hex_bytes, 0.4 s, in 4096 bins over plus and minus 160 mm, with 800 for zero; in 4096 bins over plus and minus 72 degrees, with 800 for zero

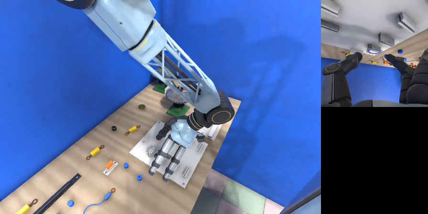R -12 540 385, -65 76 4, -6 -1 -100, 64, tips 0 -45 176, 30 124 158, 0 43 178, -30 124 157. Camera 597, -1 66 75, 100 1 0

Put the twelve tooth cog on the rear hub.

8017FF86B800800800939800800800800800800800800800800800800
